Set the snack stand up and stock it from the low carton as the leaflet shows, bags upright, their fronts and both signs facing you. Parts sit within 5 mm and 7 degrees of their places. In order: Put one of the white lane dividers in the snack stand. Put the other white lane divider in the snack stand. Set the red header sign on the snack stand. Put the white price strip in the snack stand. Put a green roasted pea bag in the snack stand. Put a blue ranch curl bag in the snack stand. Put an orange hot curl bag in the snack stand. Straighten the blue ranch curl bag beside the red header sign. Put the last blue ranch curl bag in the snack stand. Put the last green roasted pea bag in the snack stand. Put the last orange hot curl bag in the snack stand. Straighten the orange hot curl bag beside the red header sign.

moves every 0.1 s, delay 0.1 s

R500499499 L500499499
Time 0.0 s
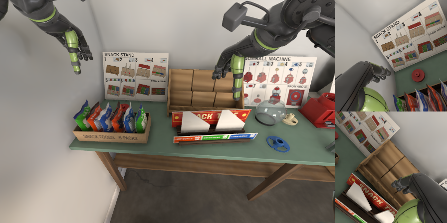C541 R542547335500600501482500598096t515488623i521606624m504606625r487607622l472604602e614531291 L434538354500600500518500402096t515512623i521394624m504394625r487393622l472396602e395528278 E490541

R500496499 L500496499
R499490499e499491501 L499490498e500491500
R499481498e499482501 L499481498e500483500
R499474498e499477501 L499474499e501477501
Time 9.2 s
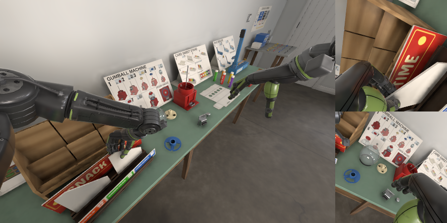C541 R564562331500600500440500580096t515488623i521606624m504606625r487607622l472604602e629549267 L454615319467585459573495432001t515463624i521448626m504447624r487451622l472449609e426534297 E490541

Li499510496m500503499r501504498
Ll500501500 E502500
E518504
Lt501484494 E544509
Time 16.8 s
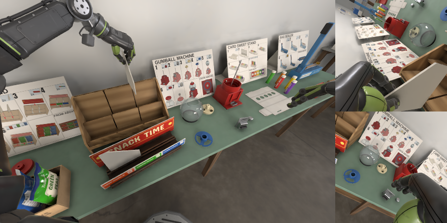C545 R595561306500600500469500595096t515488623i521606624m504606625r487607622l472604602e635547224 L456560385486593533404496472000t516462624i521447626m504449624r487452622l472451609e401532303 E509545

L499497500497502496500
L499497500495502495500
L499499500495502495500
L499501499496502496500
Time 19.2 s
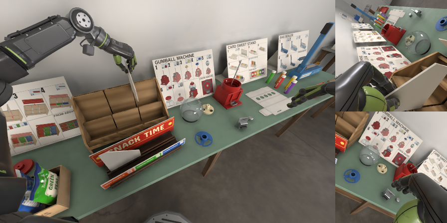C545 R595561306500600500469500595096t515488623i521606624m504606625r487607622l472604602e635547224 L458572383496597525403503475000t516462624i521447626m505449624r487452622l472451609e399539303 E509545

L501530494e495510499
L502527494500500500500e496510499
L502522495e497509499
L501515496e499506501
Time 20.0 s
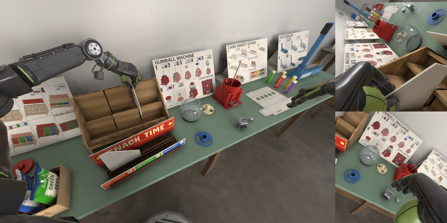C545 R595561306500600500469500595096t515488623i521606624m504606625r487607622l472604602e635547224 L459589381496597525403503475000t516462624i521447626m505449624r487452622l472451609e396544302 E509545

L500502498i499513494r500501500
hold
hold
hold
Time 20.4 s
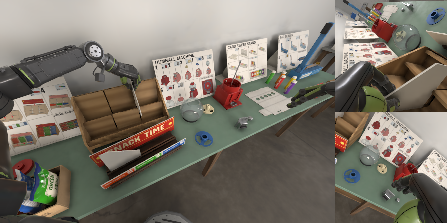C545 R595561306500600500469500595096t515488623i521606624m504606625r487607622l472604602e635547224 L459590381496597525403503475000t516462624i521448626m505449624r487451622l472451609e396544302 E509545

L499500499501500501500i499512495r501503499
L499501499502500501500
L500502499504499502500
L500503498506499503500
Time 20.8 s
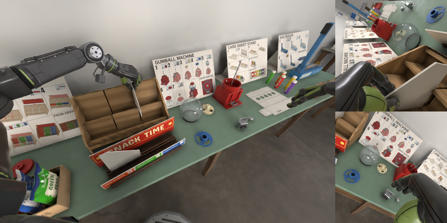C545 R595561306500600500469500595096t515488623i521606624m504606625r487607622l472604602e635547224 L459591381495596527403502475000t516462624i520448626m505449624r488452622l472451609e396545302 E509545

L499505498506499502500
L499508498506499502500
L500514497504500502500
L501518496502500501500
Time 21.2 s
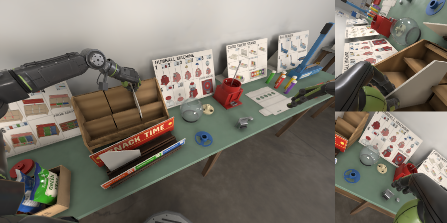C545 R595561306500600500469500595096t515488623i521606624m504606625r487607622l472604602e635547224 L459594381491593535404500474000t516462624i520448626m505449624r488452622l472451609e394545300 E509545

L501519497
L500518496
L500516497
L500514497e500502500
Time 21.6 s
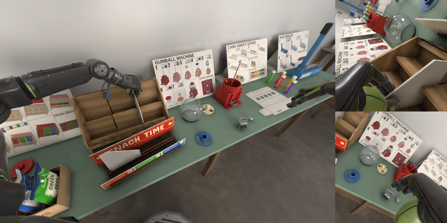C545 R595561306500600500469500595096t515488623i521606624m504606625r487607622l472604602e635547224 L459603380490593536404500474000t516462624i520448626m505449624r488452622l473451609e393549300 E509545

L500514497
L500513497
L500513497
L500510497
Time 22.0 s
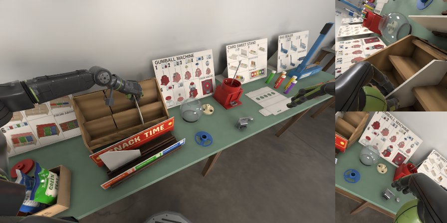C545 R595561306500600500469500595096t515488623i521606624m504606625r487607622l472604602e635547224 L460609379490593536404500474000t516462624i520448626m505449624r488452622l473451609e393550300 E509545

L500506498
L500503498
hold
hold
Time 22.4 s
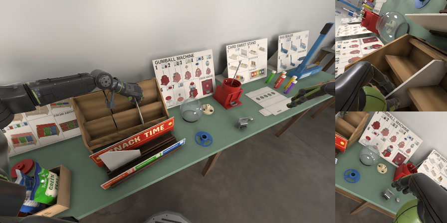C545 R595561306500600500469500595096t515488623i521606624m504606625r487607622l472604602e635547224 L460611378491593536404500474000t515463624i521448626m505449624r487452622l472451609e393551300 E509545

Lt500489496i500509497m500502499r500502499
Lt500496499i500503499m500501500r500501500
Lt500501500i500499500m500499500r500499500l500499500
Lt500503500i500497500m500497500r500496500l500496500
Lt500505500i500495500m500494500r500496500l499495500
Lt500517500i500483500m500487500r500480499l498479501
Li500480499m500483501r500477499l499477501
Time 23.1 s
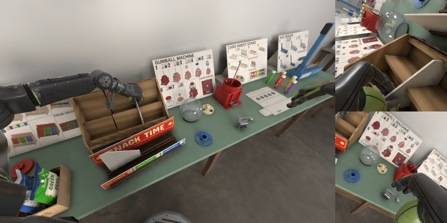C545 R595561306500600500469500595096t515488623i521606624m504606625r487607622l472604602e635547224 L460611378490593536404500474007t515467624i521444626m505445624r487448623l472447609e393551300 E509545

Lm500483501
Li500493500r500490500l501491499
Lt500501500l501496499
Lm499499500
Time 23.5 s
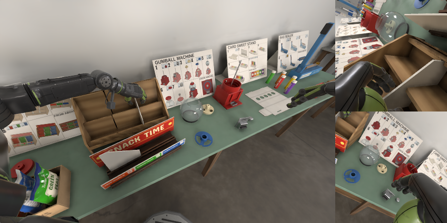C545 R595561306500600500469500595096t515488623i521606624m504606625r487607622l472604602e635547224 L460611378490593536403500474039t515481624i521426625m505427625r487426622l472426610e393551300 E509545

hold
hold
L499498499
L499497498
L500494497
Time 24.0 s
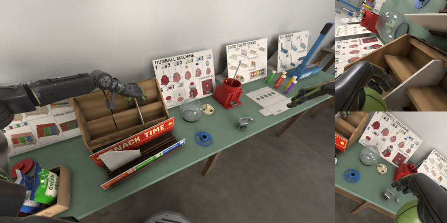C545 R595561306500600500469500595096t515488623i521606624m504606625r487607622l472604602e635547224 L460611378490593536404500474040t515481625i521426626m504426625r487425622l472423609e393551300 E509545

L501491496
L501485493
L501481490500499500500
L501479487500496500500
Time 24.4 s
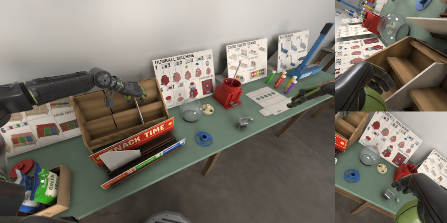C545 R595561306500600500469500595096t515488623i521606624m504606625r487607622l472604602e635547224 L460607377490593536403500474040t515481625i521426626m504426625r487425622l472423609e392549299 E509545

L502480483500493501500e494485492
L501485481500490502500
L500491479500487502500
L500496478500484502500
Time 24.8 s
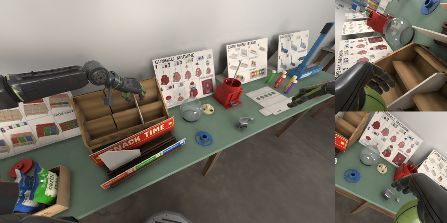C545 R595560306500600500469500595096t515488623i521606624m504606625r487607622l472604602e635547224 L461599370486592535407499465040t515481625i521426626m504426625r487425622l472423609e390544295 E509545

L499499478500482502500
L499500478500482502500
L499500478500482502500
L499500478500482502500
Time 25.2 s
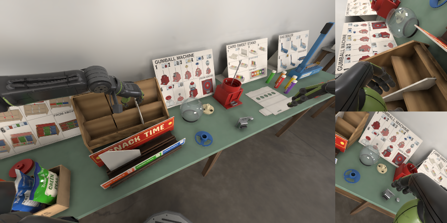C545 R595560306500600500469500595096t515488623i521606624m504606625r487607622l472604602e635547224 L460599361475592531418496443040t515481625i521426626m504426625r487425622l472423609e388542293 E509545

L499500478500482502500
L499500478500481502500
L499500478500481502500
L499501479500482502500e512493511
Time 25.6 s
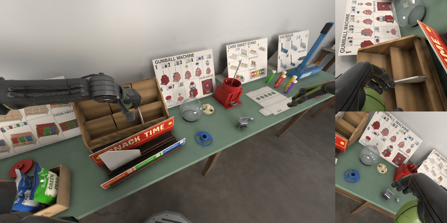C545 R595560306500600500469500595096t515488623i521606624m504606625r487607622l472604602e635547224 L459599350464591522440495420040t515481625i521426626m504426625r487425622l472423609e391541296 E509545

L498501478500482502500
L498500478500482502500
L498501478500482503500
L499500479500482503500
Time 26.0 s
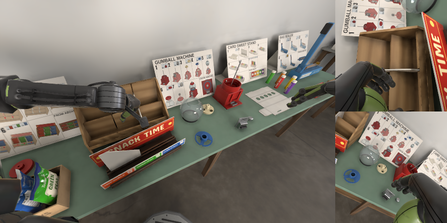C545 R595561306500600500469500595096t515488623i521606624m504606625r487607622l472604602e635547224 L459600342458590513460494408040t515481625i521426626m504426625r487425622l472423609e394540300 E509545

L498500479500482502500
L498500478500482502500
L498500478500482503500e521496514
L498501479500482503500e521492513
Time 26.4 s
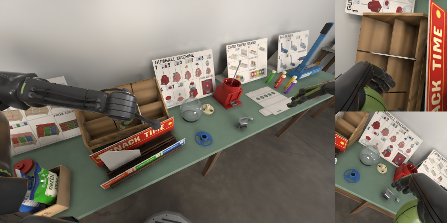C545 R595561306500600500469500595096t515488623i521606624m504606625r487607622l472604602e635547224 L458600332452588499490494401040t515481625i521426626m504426625r487425622l472423609e404538307 E509545

L497501479500482502500e521488510
L497500478500482502500e521486508
L497500478500482502500e521485507
L497500479500482502500e520486506
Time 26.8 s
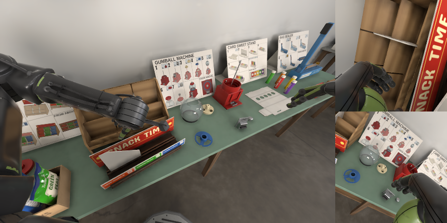C545 R595561306500600500469500595096t515488623i521606624m504606625r487607622l472604602e635547224 L457601323451587488513494401040t515481625i521426626m504426625r487425622l472423609e410535310 E509545

L497500480499483502500e519485504
L498501483499485502500e518486503
L498500486500488501500e514486501
L498499490500491501500e510489500
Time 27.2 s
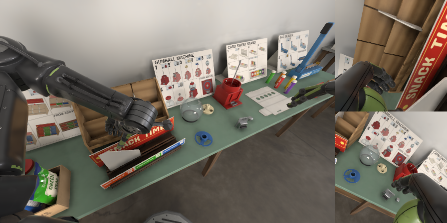C545 R595561306500600500469500595096t515488623i521606624m504606625r487607622l472604602e635547224 L456601315453585476538495408040t515481625i521426626m504426625r487425622l472423609e418528312 E509545

L498499493500494501500e507492500
Le504496500
hold
L499500499
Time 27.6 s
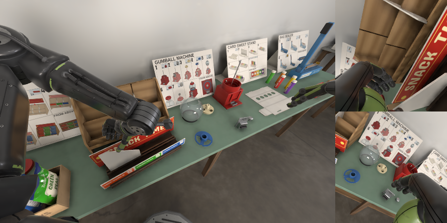C545 R595561306500600500469500595096t515488623i521606624m504606625r487607622l472604602e635547224 L456601312455585472546496412040t515481625i521426626m504426625r487425622l472423609e421525312 E509545

hold
L499500499t500494500i500506500m500505500r500506500l500506500
L499503498e502499501
L498507497500500499500i500507500m500505500r500506500l500506500e503497500
L495513495t500495500i500507500m500505500r500506500l500505500e504498501
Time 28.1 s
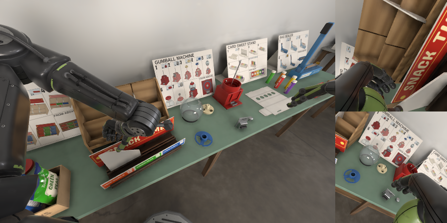C545 R595561306500600500469500595096t515488623i521606624m504606625r487607622l472604602e635547224 L456603311455585472546495411029t515476625i521432626m504431625r487431622l472429609e422524312 E509545

L492519493t500496500i500507500m500505500r500506500l500505500e502504503
L490520492t500496500i500507500m500505500r500506500l500505500e500510504
L490519493t500495500i500507500m500505500r500506500l500505500e498511504
L492513495t500495500i500507500m500505500r500506500l500505500
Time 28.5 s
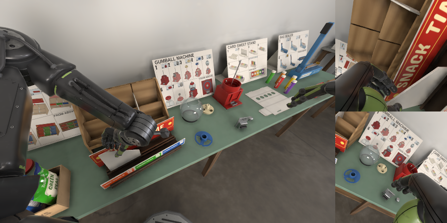C545 R595561306500600500469500595096t515488623i521606624m504606625r487607622l472604602e635547224 L452611309455585472546495411018t515471625i521440626m504437625r487438622l472435609e423527313 E509545

L495507496t500495500i500507499m500505500r500506500l500505500
Lt500495500i500507499m500505500r500506499l500505500
Lt500495500i500505500m500505500r500506499l500505500
Lt499495500m500505500r500506500l500505500
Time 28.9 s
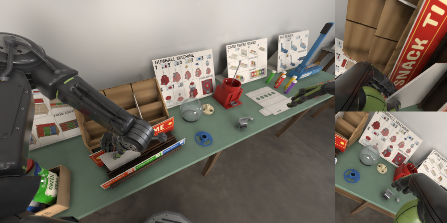C545 R595561306500600500469500595096t515488623i521606624m504606625r487607622l472604602e635547224 L452613308455585472546495411005t515465625i521447626m504443625r487445621l472441609e423529314 E509545

Lt500499500i500501500m500505500l500505500
Lm500505500l500505500
Lt501492497i500507498m500501499r500505500l500507500
Lt501483494i500508497m501501498
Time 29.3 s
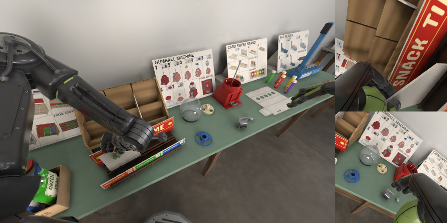C545 R595561306500600500469500595096t515488623i521606624m504606625r487607622l472604602e635547224 L452613308455585472546495411002t515466625i521449626m504448626r487449622l472446609e423529314 E509545

Lt502478492i499509496m501501498
L499500499t501481493i499511496r501503498
Lr501504498
Lt501483494i499513495
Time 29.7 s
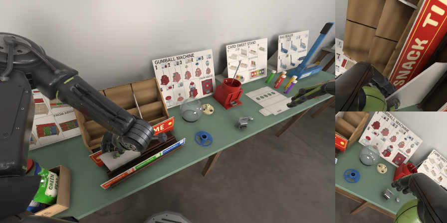C545 R595561306500600500469500595096t515488623i521606624m504606625r487607622l472604602e635547224 L452613308455585472546495411000t516463624i522448626m505448624r487452622l472451609e423529314 E509545

Lr501504498
hold
L499497500
L499492500
L498486499
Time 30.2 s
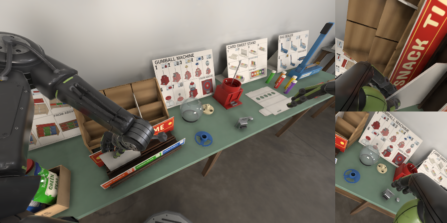C545 R595561306500600500469500595096t515488623i521606624m504606625r487607622l472604602e635547224 L452612308455585472546495411000t516463624i522449626m505449624r487452622l472451609e422528313 E509545

L498479499499501499500
L498471502499503499500
L496463506500506499500
L495457510500509499500
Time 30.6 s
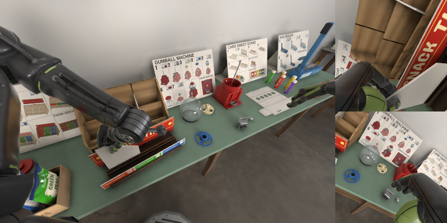C545 R595561306500600500469500595096t515488623i521606624m504606625r487607622l472604602e635547224 L451600309455585474542494409000t516463624i522449626m505449624r487452622l472451609e416521308 E509545

L494454514500512499500
L492451517500515498500e468481468
L491449519500518498500e466486466
L491448520499519498500e467494467
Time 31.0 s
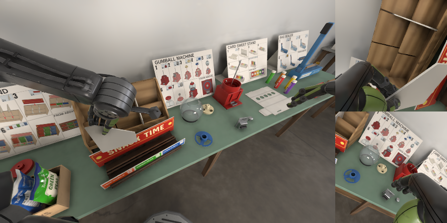C545 R595561306500600500469500595096t515488623i521606624m504606625r487607622l472604602e635547224 L449582316453586482525493403000t516463624i522449626m505449624r487452622l472451609e406514298 E509545

L491448521499519498500e470499470
L491448521500519498500e475502474
L491448521500520498500e479504478
L491448520500520498500e484504482
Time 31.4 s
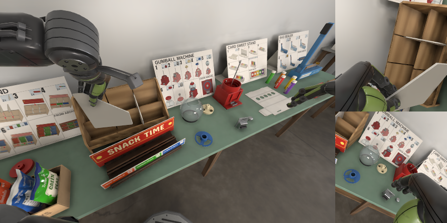C545 R595561306500600500469500595096t515488623i521606624m504606625r487607622l472604602e635547224 L445557327453588496493492401000t516463624i522449626m505449624r487452622l472451609e392513283 E509545

L490448520500519498500e489502486
L490448520500519498500e494500490
L491448520500519498500e497499494
L490452521500519498500e500498498
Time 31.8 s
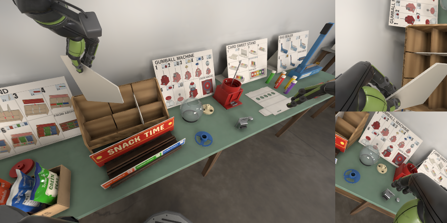C545 R595561306500600500469500595096t515488623i521606624m504606625r487607622l472604602e635547224 L442535337456590508465492407000t516463624i522449626m505449624r487452622l472451609e389514279 E509545

L490460522500520498500e501498500
L489475522500519498500
L488491523500519498500
L486511525500519498500
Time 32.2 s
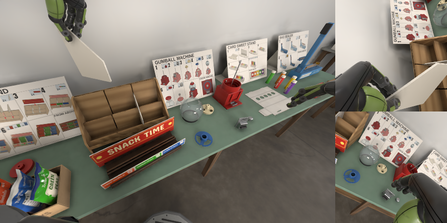C545 R595561306500600500469500595096t515488623i521606624m504606625r487607622l472604602e635547224 L438524347463591519440492421000t516463624i522449626m505449624r487452622l472451609e388515280 E509545

L485526526500519498500
L484537527500519498500
L485543527501519498500r501504498
L485545527501519498500
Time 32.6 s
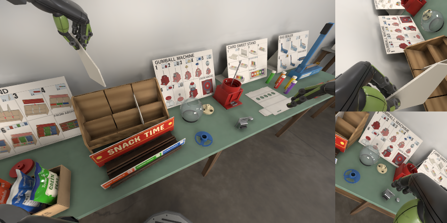C545 R595561306500600500469500595096t515488623i521606624m504606625r487607622l472604602e635547224 L432538360473592528420494441000t516463624i522449626m505449624r487452622l472451609e384526281 E509545

L486542525500518498500e495519503
L488536521500515498500
L491528517500512498500
L494519512500508499500
